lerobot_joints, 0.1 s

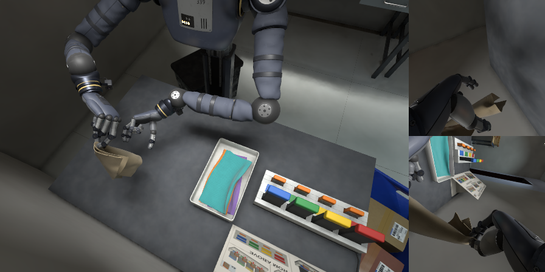R joints 53 40 -47 111 -128 50 125, 620 -93 358, 86 2 -50, -2 100 0, 0, tips 17 35 124, 24 50 126, 7 49 124, -10 43 56, -22 41 51. L joints 50 19 -91 105 -22 -52 4, 522 -95 179, 94 3 -35, -3 100 0, 86, tips 15 4 124, 23 -97 126, 6 -97 125, -10 -40 66, -21 -39 59. Torso joints 795. Base. Camera 763 309 891, -43 -22 -88, -36 93 -6
{"right_j1.pos": 52.8, "right_j2.pos": 40.1, "right_j3.pos": -46.8, "right_j4.pos": 111.5, "right_j5.pos": -127.8, "right_j6.pos": 49.8, "right_j7.pos": 125.3, "right_grip.pos": 0, "right_thumb_x.pos": 17.0, "right_thumb_y.pos": 34.7, "right_thumb_z.pos": 124.3, "right_index_x.pos": 24.4, "right_index_y.pos": 50.1, "right_index_z.pos": 125.6, "right_middle_x.pos": 7.2, "right_middle_y.pos": 49.0, "right_middle_z.pos": 124.4, "right_ring_x.pos": -10.1, "right_ring_y.pos": 43.0, "right_ring_z.pos": 56.1, "right_little_x.pos": -21.7, "right_little_y.pos": 41.5, "right_little_z.pos": 51.1, "left_j1.pos": 50.2, "left_j2.pos": 18.7, "left_j3.pos": -91.2, "left_j4.pos": 105.1, "left_j5.pos": -22.1, "left_j6.pos": -51.8, "left_j7.pos": 3.6, "left_grip.pos": 89, "left_thumb_x.pos": 15.0, "left_thumb_y.pos": 3.7, "left_thumb_z.pos": 124.2, "left_index_x.pos": 23.5, "left_index_y.pos": -97.0, "left_index_z.pos": 125.5, "left_middle_x.pos": 6.4, "left_middle_y.pos": -97.4, "left_middle_z.pos": 125.2, "left_ring_x.pos": -9.8, "left_ring_y.pos": -40.0, "left_ring_z.pos": 65.8, "left_little_x.pos": -21.0, "left_little_y.pos": -39.4, "left_little_z.pos": 59.4, "t1.pos": 795.0, "forward.pos": 0.0, "left.pos": 0.0, "turn_left.pos": 0.0}

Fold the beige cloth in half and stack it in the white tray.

{"right_j1.pos": 52.8, "right_j2.pos": 40.1, "right_j3.pos": -46.7, "right_j4.pos": 111.5, "right_j5.pos": -127.8, "right_j6.pos": 49.8, "right_j7.pos": 125.3, "right_grip.pos": 0, "right_thumb_x.pos": 16.6, "right_thumb_y.pos": 51.9, "right_thumb_z.pos": 117.9, "right_index_x.pos": 21.3, "right_index_y.pos": 40.7, "right_index_z.pos": 121.7, "right_middle_x.pos": 5.7, "right_middle_y.pos": 42.2, "right_middle_z.pos": 120.5, "right_ring_x.pos": -10.7, "right_ring_y.pos": 42.6, "right_ring_z.pos": 55.6, "right_little_x.pos": -20.9, "right_little_y.pos": 40.7, "right_little_z.pos": 51.8, "left_j1.pos": 50.0, "left_j2.pos": 17.5, "left_j3.pos": -90.6, "left_j4.pos": 100.3, "left_j5.pos": -24.1, "left_j6.pos": -49.4, "left_j7.pos": 5.4, "left_grip.pos": 89, "left_thumb_x.pos": 15.0, "left_thumb_y.pos": 3.6, "left_thumb_z.pos": 124.3, "left_index_x.pos": 23.4, "left_index_y.pos": -96.7, "left_index_z.pos": 125.3, "left_middle_x.pos": 6.3, "left_middle_y.pos": -97.6, "left_middle_z.pos": 125.2, "left_ring_x.pos": -9.9, "left_ring_y.pos": -40.0, "left_ring_z.pos": 65.4, "left_little_x.pos": -20.7, "left_little_y.pos": -39.3, "left_little_z.pos": 59.4, "t1.pos": 794.8, "forward.pos": 0.0, "left.pos": 0.0, "turn_left.pos": 0.0}
